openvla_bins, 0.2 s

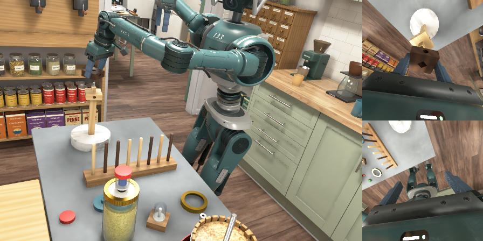R -81 -389 1204, -16 87 46, -29 -49 82, 110. L -330 -183 1114, -40 77 49, -38 35 -86, 59. Base. Camera 1518, 16 -87 -46

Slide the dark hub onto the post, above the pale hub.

128 128 128 128 128 128 255 128 136 135 128 129 130 115 128 128 128
